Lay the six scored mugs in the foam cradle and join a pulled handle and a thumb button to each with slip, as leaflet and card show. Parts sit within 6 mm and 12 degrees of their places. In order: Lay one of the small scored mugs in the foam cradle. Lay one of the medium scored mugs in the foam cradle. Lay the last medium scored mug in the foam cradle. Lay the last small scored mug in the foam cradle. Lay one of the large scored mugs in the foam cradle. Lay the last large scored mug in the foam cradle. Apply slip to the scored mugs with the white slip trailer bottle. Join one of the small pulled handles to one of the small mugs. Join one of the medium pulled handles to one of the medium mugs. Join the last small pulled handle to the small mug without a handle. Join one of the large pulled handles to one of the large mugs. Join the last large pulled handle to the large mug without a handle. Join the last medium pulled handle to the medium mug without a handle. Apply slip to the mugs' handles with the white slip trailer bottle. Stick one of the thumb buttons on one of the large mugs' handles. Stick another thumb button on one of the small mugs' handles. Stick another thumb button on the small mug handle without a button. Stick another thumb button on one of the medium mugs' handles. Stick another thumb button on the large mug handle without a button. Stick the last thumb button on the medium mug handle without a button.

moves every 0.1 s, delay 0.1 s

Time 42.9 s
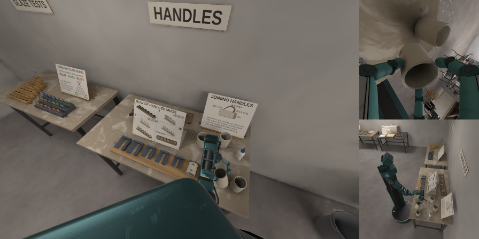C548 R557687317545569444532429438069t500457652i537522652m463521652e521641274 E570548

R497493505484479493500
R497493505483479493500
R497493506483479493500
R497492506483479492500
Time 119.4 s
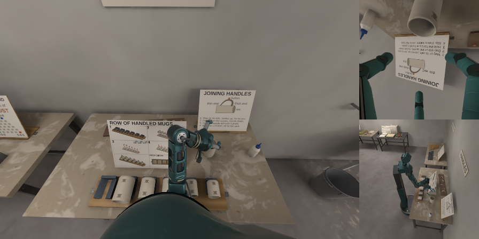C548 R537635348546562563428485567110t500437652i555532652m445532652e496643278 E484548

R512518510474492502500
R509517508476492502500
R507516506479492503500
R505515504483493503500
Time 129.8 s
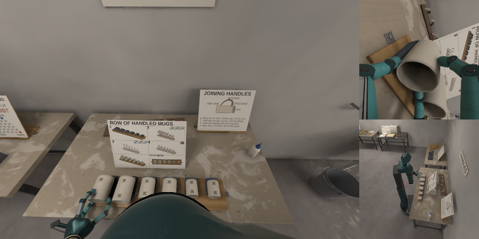C548 R402675285508532594575436516078t500452652i541524652m459524652e475647243 E484548

Rt500499500i501501500m499501500
Rt500499500i502501500m499501500
Rt500498500i502501500m499501500
Rt500492500i507504500m493504500
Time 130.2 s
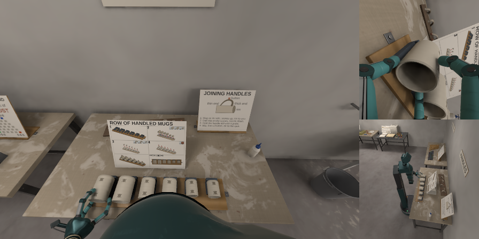C548 R402675285508532594575436516084t500450652i543525653m456525652e475647243 E484548

Rt500491500m493504500
Rt500494500
Rt500499500m499501500
hold
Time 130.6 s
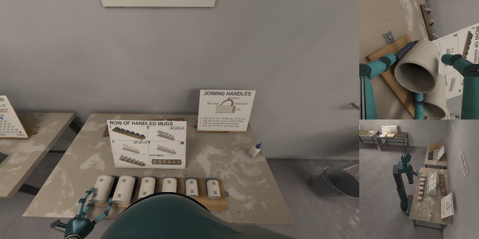C548 R402675285508532594575436516099t500441653i549528653m449529653e476647243 E484548

hold
R500500498t500501500
R500500494
R500499489
R500497483
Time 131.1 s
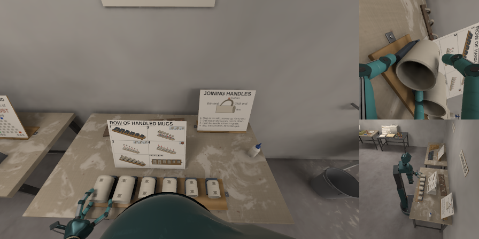C548 R402675283508532594575436516099t500442653i549529653m450529653e475647242 E484548

R500493481
R499490481
R499489485
R500491489
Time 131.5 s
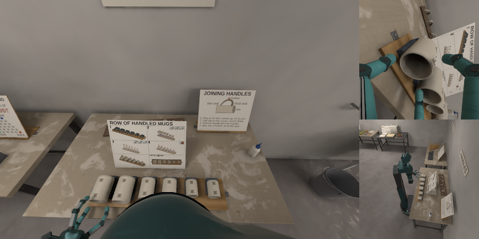C548 R401672275507532594575436516098t500442653i549529653m450529653e474647240 E484548

R500494494500501500500
hold
hold
hold
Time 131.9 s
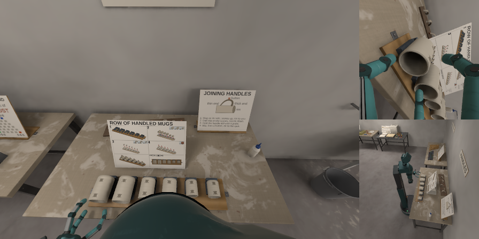C548 R401670273508532594575436515098t500442653i549529653m450529653e473646239 E484548

R500491498500500501500t500505500i496497500m505497500
R499480498501500502500t500510500i491495500m510494500
R498472505504500505500t500511500i490494500m510494500
R499469513507501507500t500503500i495497500m505497500
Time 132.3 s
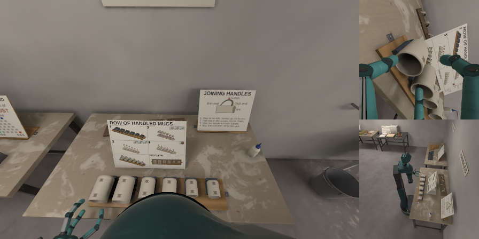C548 R401664273507531595577438515085t500449653i544525653m456525653e472646239 E484548

R500468515507501508500t500511498i486492497m514492497
R499468512506500507500t500501500i499499500m501499500
R499473510506500506500t500509499i490494498m510494498
R499479508505500505500t500497501i505503501m495503501
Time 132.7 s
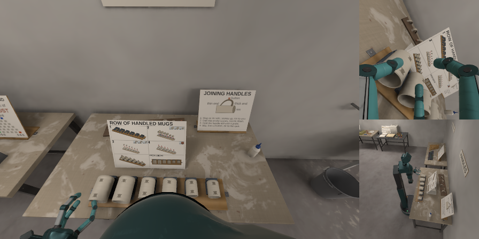C548 R400650278505523597583445509067t500457652i535520652m465520652e473646240 E484548

R500488505503500503500
hold
hold
hold
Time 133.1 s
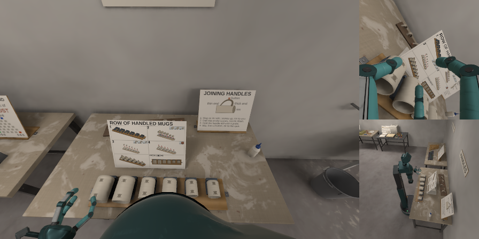C548 R400645280504519598585449507074t500455653i539523652m461522652e473647240 E484548

hold
B499500495
B498500485
B497500473
B495500462
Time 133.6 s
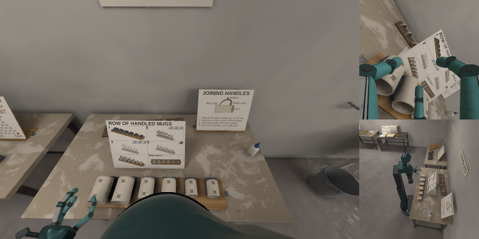C548 R400645280504519598585448507074t500455653i539523652m461523652e474647240 E484548

R501500501500501500500 B494500453
B493500444
B492500438
B491501432
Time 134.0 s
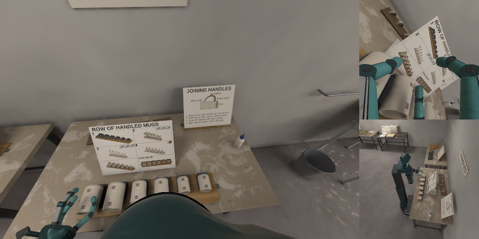C548 R400646280505519598585448506074t500455653i539523652m461523652e473646240 E484548

R500499500 B491501426
B490501423
R500500501 B490501422
B490501423
